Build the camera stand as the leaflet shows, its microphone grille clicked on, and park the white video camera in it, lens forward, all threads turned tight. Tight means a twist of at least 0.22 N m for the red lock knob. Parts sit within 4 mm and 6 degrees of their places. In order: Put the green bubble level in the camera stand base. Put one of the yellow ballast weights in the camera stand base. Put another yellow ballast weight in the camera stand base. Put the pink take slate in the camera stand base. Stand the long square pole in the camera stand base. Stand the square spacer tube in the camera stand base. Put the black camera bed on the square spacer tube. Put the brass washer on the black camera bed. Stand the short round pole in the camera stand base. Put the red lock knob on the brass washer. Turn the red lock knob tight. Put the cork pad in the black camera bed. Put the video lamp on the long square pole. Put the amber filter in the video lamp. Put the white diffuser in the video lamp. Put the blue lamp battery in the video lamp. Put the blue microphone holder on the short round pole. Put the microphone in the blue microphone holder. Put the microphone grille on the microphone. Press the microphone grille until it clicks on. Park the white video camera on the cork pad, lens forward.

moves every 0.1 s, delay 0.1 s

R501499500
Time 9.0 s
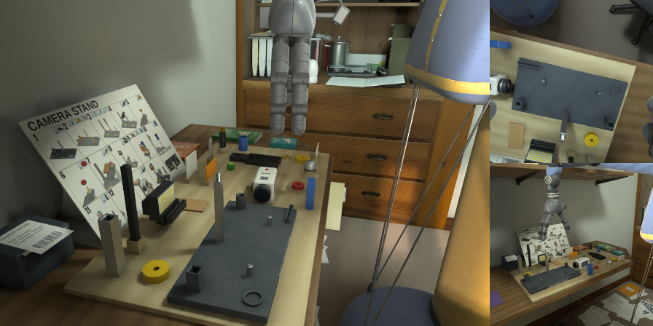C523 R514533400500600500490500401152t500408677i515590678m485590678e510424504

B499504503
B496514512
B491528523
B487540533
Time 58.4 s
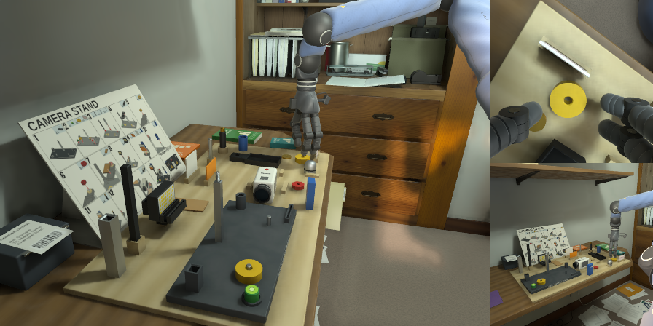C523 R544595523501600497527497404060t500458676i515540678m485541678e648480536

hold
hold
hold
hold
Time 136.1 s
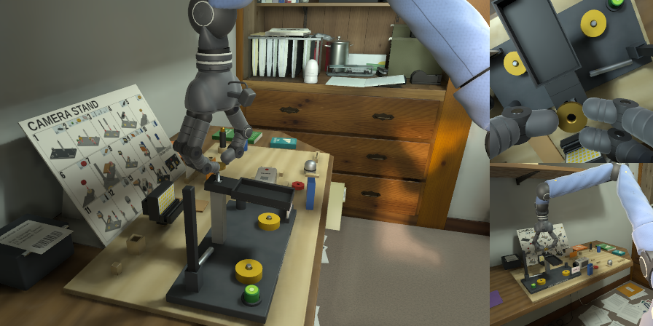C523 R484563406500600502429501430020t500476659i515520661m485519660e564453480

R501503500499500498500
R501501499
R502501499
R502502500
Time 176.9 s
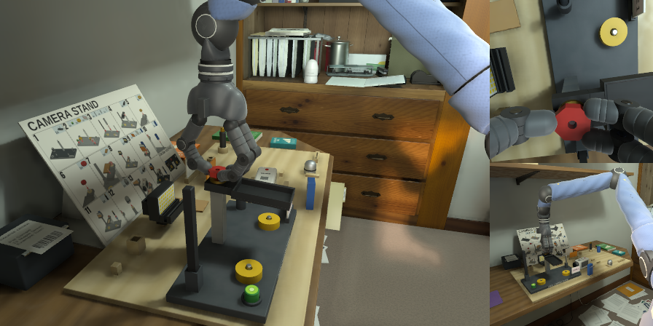C523 R484567405499600498585500447022t500475658i515520660m485521660e558464489

R502499500500547499500
R502499499500548499500
R502498499500548500500
R502498499500547500500
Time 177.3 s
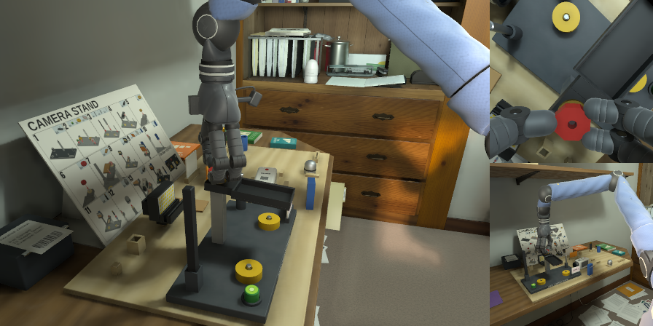C523 R484568406498600499528500404022t500475658i515520660m485521660e556467490

R502498499500546500500
R502498500500545500500e496502498
R502498499500545500500
R502498499500544500500e501494493
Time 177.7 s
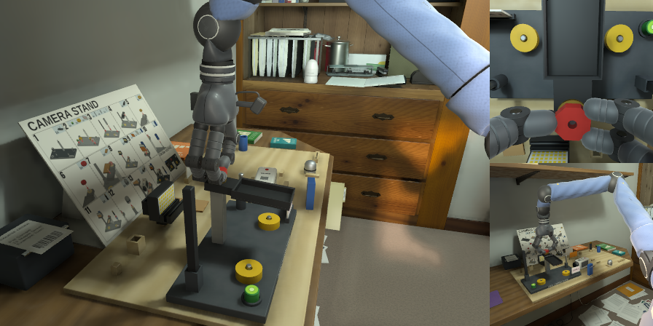C523 R484568406498600501460500408022t500475658i515520660m485521660e555468490

R502499499500544500500e502492492
R502498499500544500500
R501498499500545500500
R502499499500546500500
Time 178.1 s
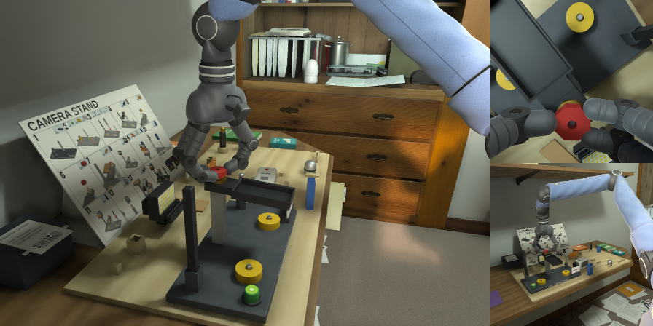C523 R484568405499600502411500453022t500475658i515520660m485521660e555466488

R502499499500535500500
R501498499500515500500
hold
hold
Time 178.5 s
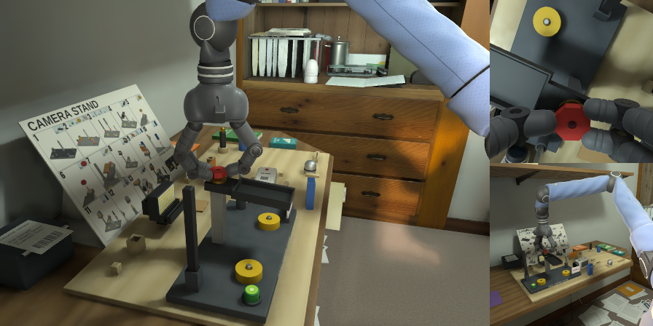C523 R484568405500600503400500492022t500475658i515520660m485521660e553468488

Rt500508496i500493497m500493497e501498499
Rt500502499i500498499m500498499e503495497
Rt500499500i500501500m500501500
R502498499500498500500t500498500i500502500m500502500
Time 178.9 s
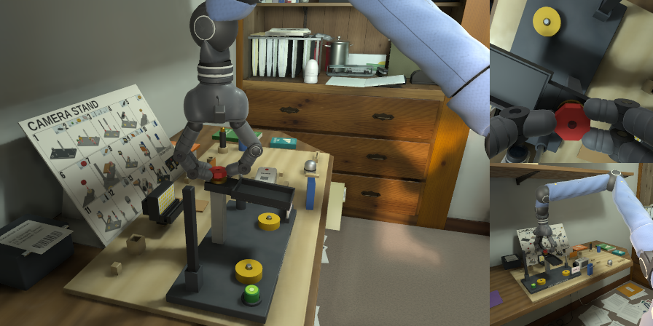C523 R484568405500600503400500492024t500474658i515521660m485521660e554466487

R502499500500485500500t500497500i500503500m500503500
R501499500500469501500t500496500i500505500m500505500
R502498500500459501500t500495500i500506500m500507500
R502498500500454500500t500498501
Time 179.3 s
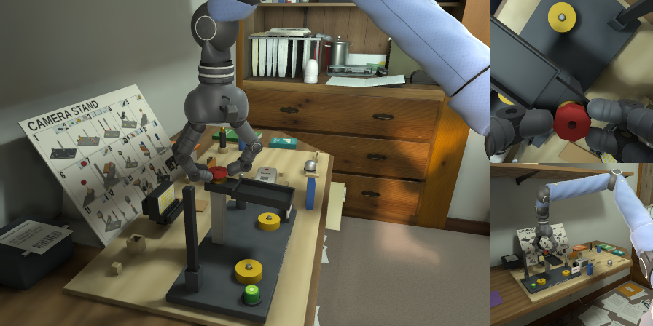C523 R484568405499600502408500462032t500471658i515525660m485525660e555465487

R501498500500452500500m500502500
R501498500500453500500t500501500
R501498500500453500500
R501499500500453500500
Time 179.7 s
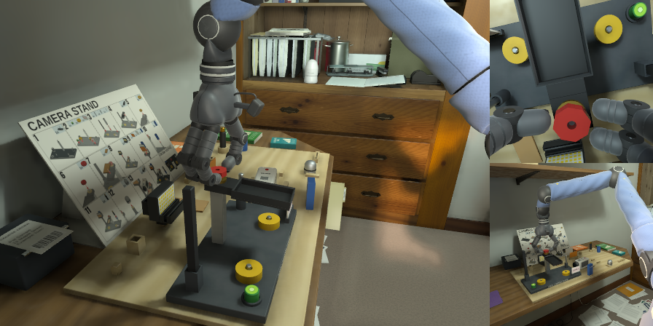C523 R484568405498600501456500410037t500470659i515529660m485529660e558462486

R501498500500453500500
R501498500500452501500
R501498500500452501500
R501499500500453500500
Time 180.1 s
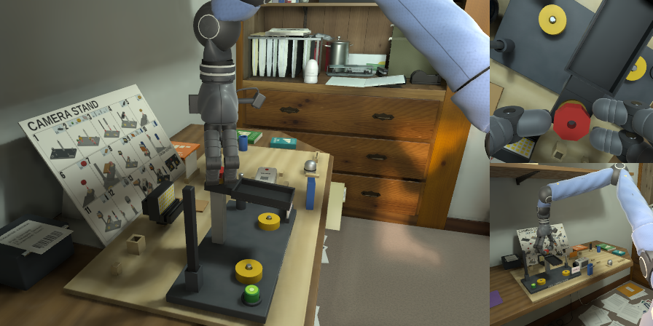C523 R484568405498600499527500404036t500470658i515529660m485529660e561458485

R501498499500453500500
R501498499500453500500
R501498500500453500500
R501498500500453500500
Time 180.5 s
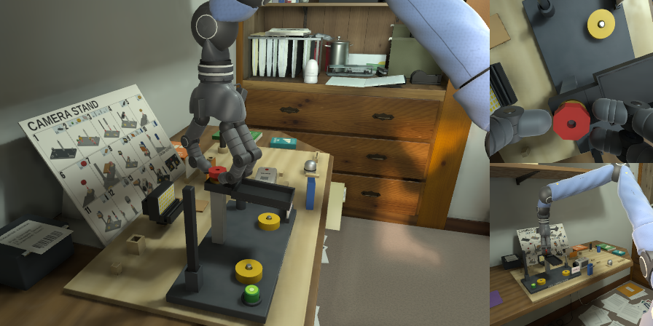C523 R484568405499600499584500445036t500470658i515529660m485529660e564454482

R501498499500453500500
R501498499500452501500
R502498499499452500500
R502498500500451500500
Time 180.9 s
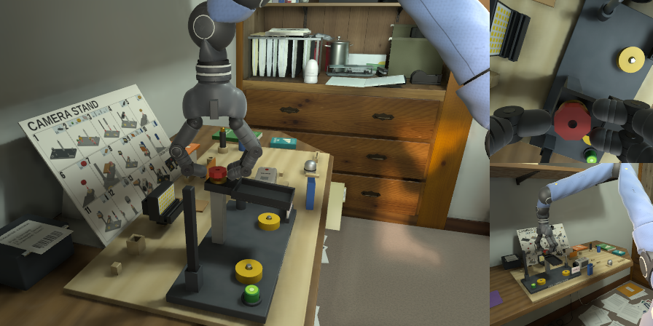C523 R484568405501600499599499514036t500470658i515529660m485529660e567449476

R501499500500451501500
R501498499500450500500
R501498500500450500500
R502498499499452500500
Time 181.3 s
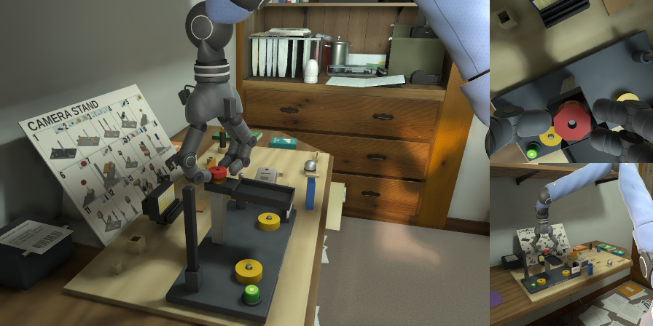C523 R484568405503600500562499578036t500470658i515529660m485529660e570442468

R502498499499454500500e500496492
R502498500500454501500e496501499
R501499500500453501500e495503501
R502499500500453500500e496502499
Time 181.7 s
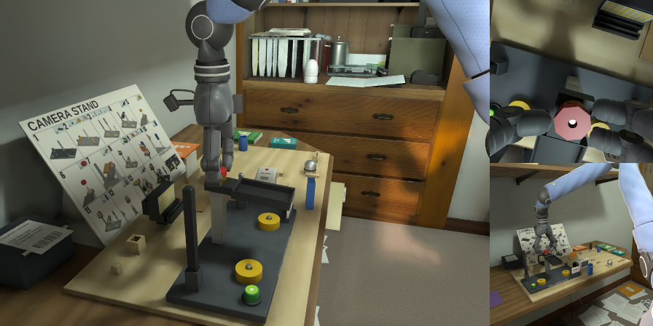C523 R484568405502600501496499600036t500470658i515529660m485529660e572439464

R502498499500453500500e496502499
R502498499500452500500e497502500
R502499500500460500500e497502500
R502499500500479500500
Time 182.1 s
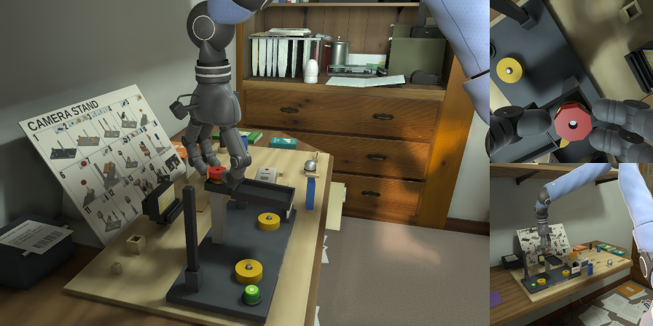C523 R484568405501600502432499573036t500470658i515529660m485529660e572439464

R501498500
hold
hold
R502499500500498500500t500505500i500495500m500495500e494506505
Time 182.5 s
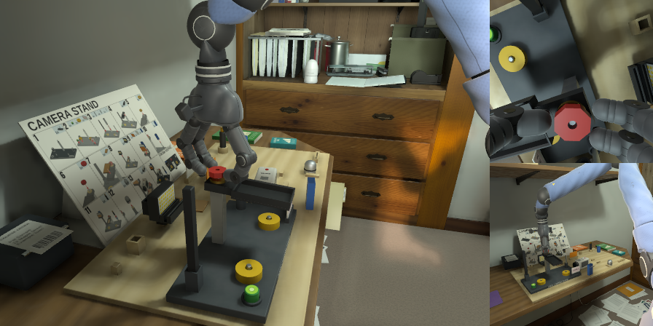C523 R484568405501600502424499565036t500470658i515529660m485529660e572439464

R502498500500497500500e493508508
R501498500500498500500i500495500m500495500e494506505
Rt500499500i500495500m500495500
Rt500498500i500495500m500495500
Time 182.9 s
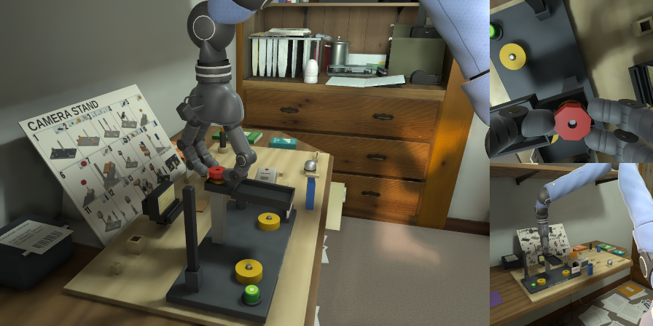C523 R484568405501600502422500562028t500474659i515524660m485524660e571441466

Rt500498500i500495500m500499500
Rt500504498i500497498m500497498
R502499499500502500500t500509496i500494496m500494496e495505504
R502499499500515500500t500512495i500492495m500491495e490512512
R501498499500529501500i500491496m500491496
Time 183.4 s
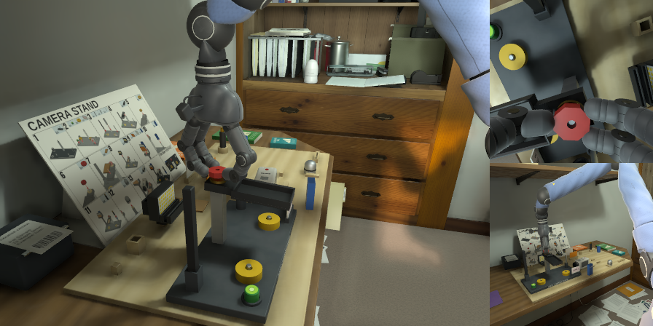C523 R484568405502600502423500564024t500474658i515521660m485522660e570441466

R501498499500540500500m500491497
R501498499500546500500t500511496i500490497m500490497
R501498499500549500500i500490496
R501498499500550500500m500490496
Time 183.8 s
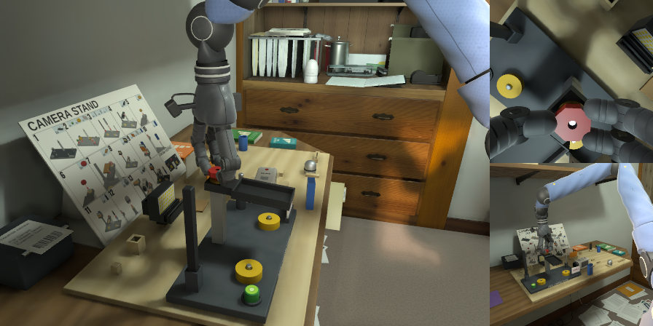C523 R484568405502600501468500595023t500475658i515520659m485521659e566447473

R501499499500550500500e487518515
R501498500501548500500
R501498500500548500500
R501499499500548500500
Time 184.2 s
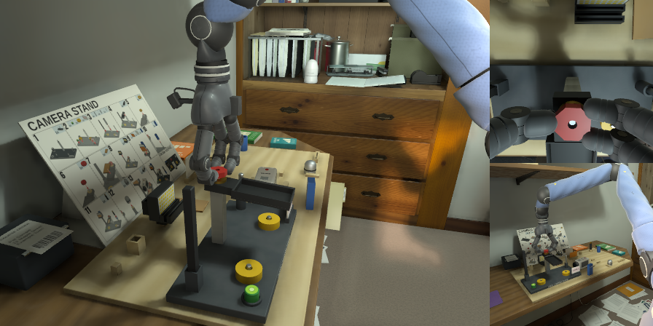C523 R484568405502600500541499591022t500476658i515520660m485521660e563453479

R501498500500548500500
R501498500500547500500
R501499500500544500500e495508506
R501499500500542500500
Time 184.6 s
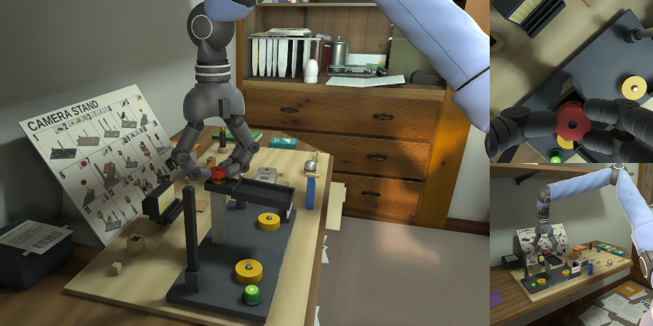C523 R484568405501600498591500541022t500476658i515520660m485521660e560459485

R502498499500543500500
R502498500500546500500
R501499500500548500500
R502499500500547500500
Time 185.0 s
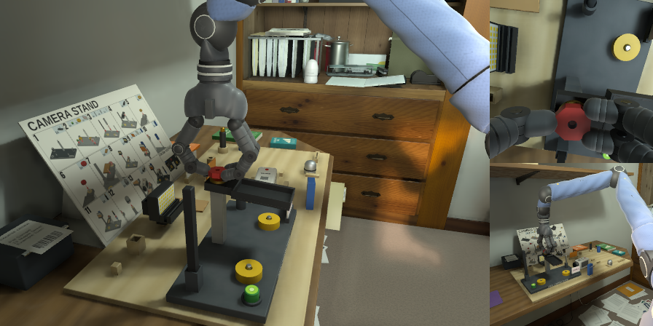C523 R484568405500600498597500475022t500476658i515520660m485521660e559462488

R502498500500547499500
R501499500500547499500
R502499499500548500500
R502498499500548500500
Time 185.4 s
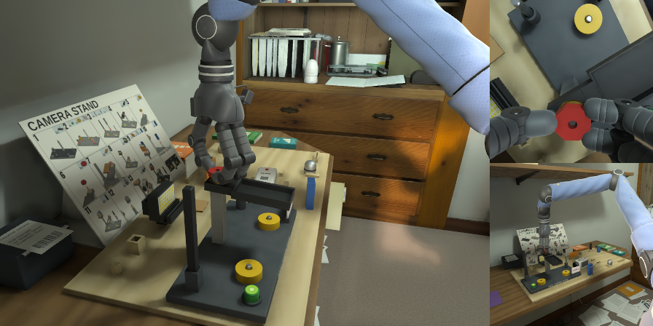C523 R484568406499600499557500418022t500476658i515520660m485521660e556466490

R502498500500548500500
R502499499500548500500
R502499499500545500500e496503498
R501498499500544500500
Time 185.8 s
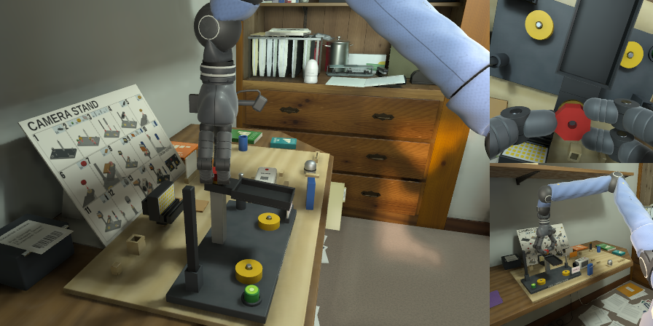C523 R484568406497600500488500401022t500475658i515520660m485521660e555469491

R502498499500544500500e498498495
R502499499500544500500e502492493
R502499499500544500500
R501498499500546500500
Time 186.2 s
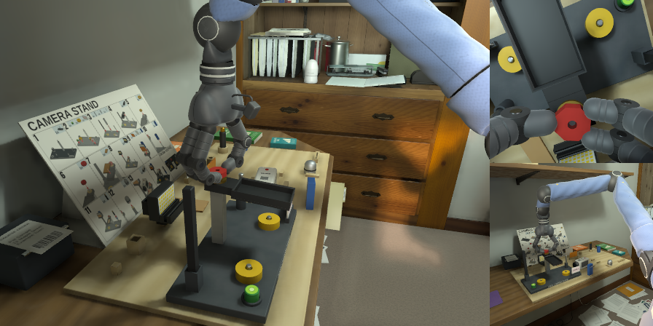C523 R484568405498600502429500430022t500475658i515520660m485521660e555466488

R501499499500547500500
R502499499500535500500
R502498499500515500500
hold
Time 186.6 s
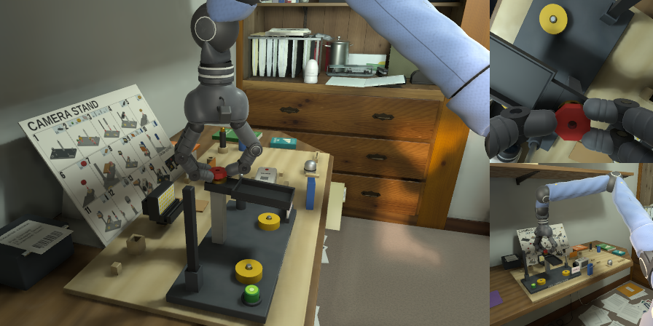C523 R484568405499600503401500486022t500475658i515520660m485521660e553468488

Rt500507496i500494497m500493497
Rt500508496i500493497
Rt500504499i500497499m500496499e500499499
Rt500501500i500499500m500499500e503495497
Rt500499500i500501500m500501500
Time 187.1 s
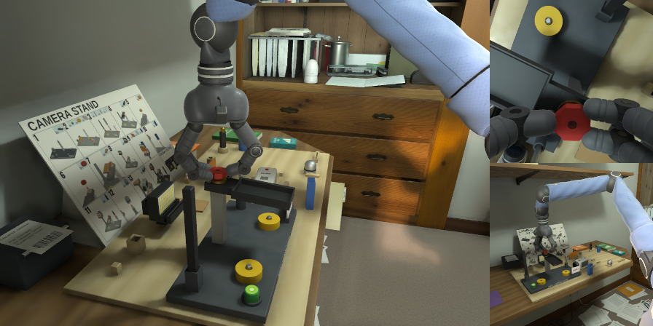C523 R484568405500600503401500489023t500475658i515520660m485521660e553468488

Rt500497500i500502500m500502500
R501499500500490500500t500496499i500503499m500503499
R501499500500475500500t500494500i500507499m500506499
R501499500500463501500t500497500m500507499
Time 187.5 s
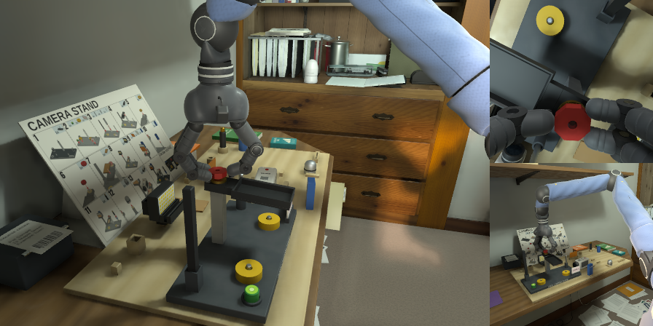C523 R484568405500600503401500483028t500472658i515523660m485524660e554466487

R502498500500456501500t500500501i500504500m500504500
R501498500500453500500t500501500
R501498501500452500500t500501500
R501498500500452500500m500499500
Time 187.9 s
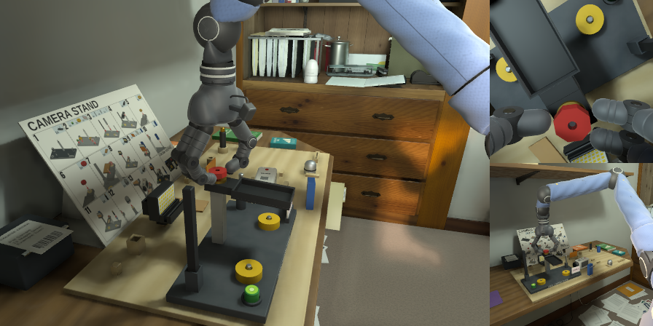C523 R484568405498600502430500428036t500470659i515529660m485529660e557463487

R501499500500454500500
R501498499500453500500
R501498500500453500500
R501498500500453500500
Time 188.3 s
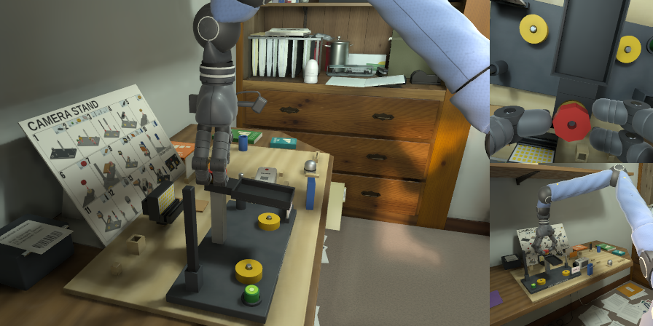C523 R484568405498600500496500400036t500470658i515529660m485529660e560460485

R501499500500453500500
R501498500500452501500
R501498499500453501500
R501498499500453500500
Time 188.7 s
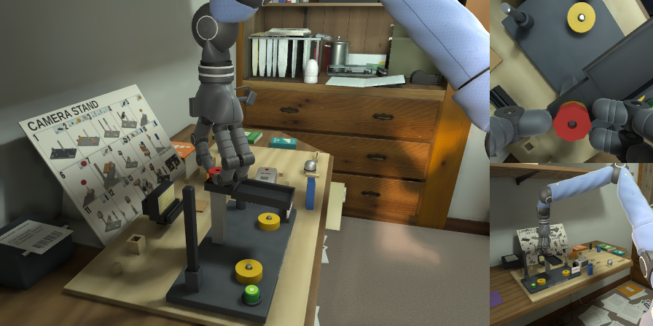C523 R484568406499600499563500422036t500470658i515529660m485528660e563456483

R501498500500452500500
R501498499500452500500
R501498499500453500500
R501498499500453500500
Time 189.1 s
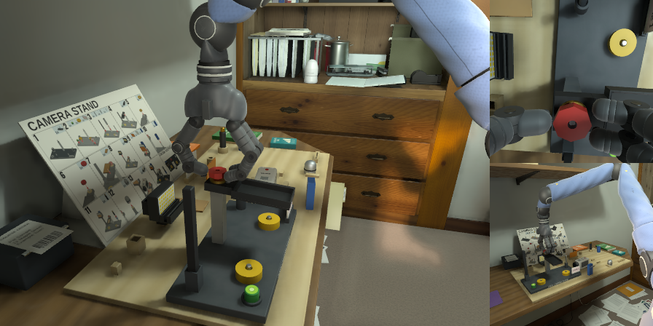C523 R484568405500600498599499484036t500470658i515529660m485528660e566451478

R502498500499452500500
R502498500499451500500e506487484
R501498499500451501500
R501498499500451501500
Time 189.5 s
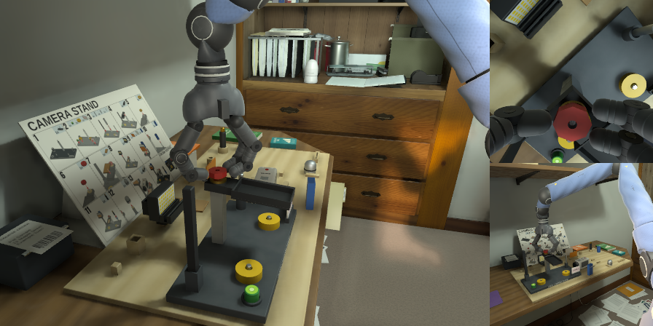C523 R484568405502600499584499554036t500470658i515529660m485528660e569444471

R502498499500451500500
R502499500500453500500e501495490
R502499500500454500500e497502499
R502499500499454500500e495503501
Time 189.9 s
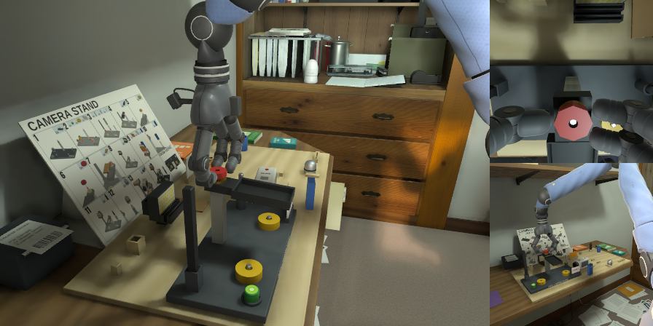C523 R484568405503600501525499597036t500470658i515529660m485528660e572439464

R502498499500453500500e496502500
R502498499500453500500e496502500
R502499500500453500500e497502500
R501498500500454500500e497502501
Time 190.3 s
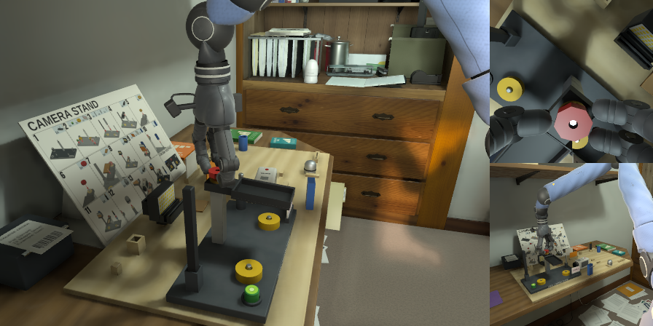C523 R484568405502600502456499590036t500470658i515529660m485528660e571439464

R502498500500470500500
hold
hold
hold
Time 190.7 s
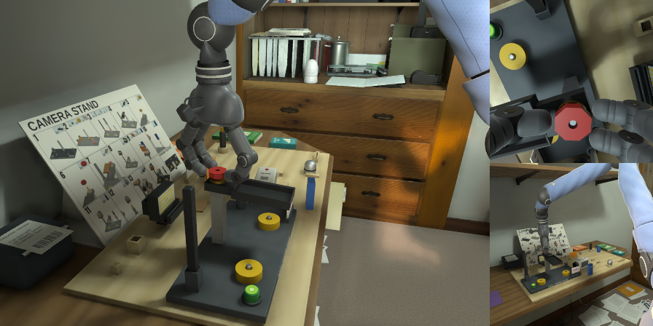C523 R484568405501600503422500562036t500470658i515529660m485528660e572439464

R501499500500499500500t500505500i500495500m500495500e494505505
R501498500500498500500e493508508
Re494506505
Rt500498500i500495500m500495500
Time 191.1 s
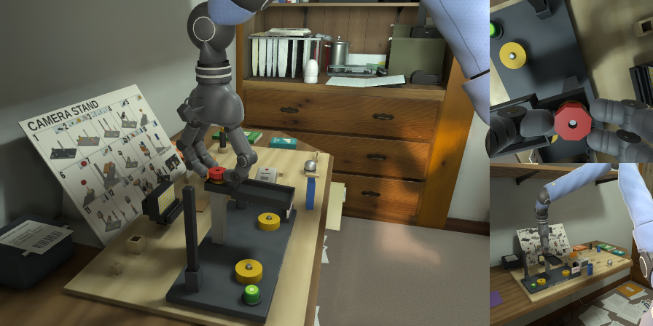C523 R484568405502600502421500561029t500473658i515525660m485525660e571440465

hold
Ri500495500m500501500
Rt500504499i500498499m500498499
R502499499500502501500t500509496i500495497m500494497e495505504
R502499499500515501500t500513495i500492496m500490496e490512512
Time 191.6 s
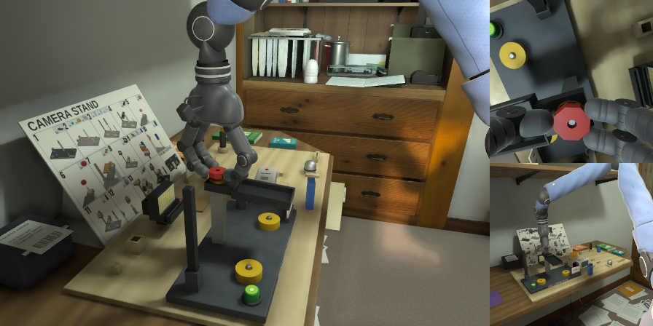C523 R484568405502600503421500561027t500472658i515522660m485523660e570441466

R501499500500529500500t500509496i500493497m500492497
R501498500500539500500t500508497i500492497
R501498499500546500500t500509496i500492497m500492497
R501498499500550500500t500510495i500491496m500491496
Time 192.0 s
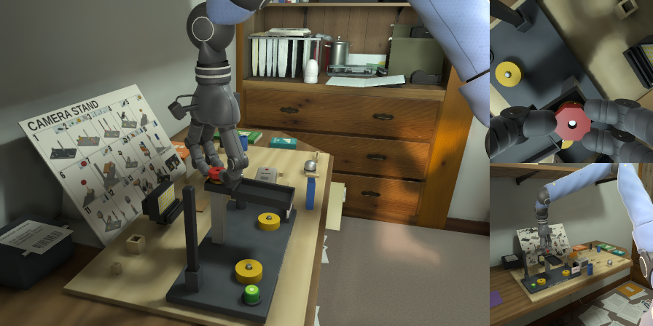C523 R484568405502600502449499586023t500475658i515521659m485521659e567445471

R501498500500550500500t500511495
R501499500500548500500i500490496m500490496e488519516
R501498500500548500500
R501498500500548500500
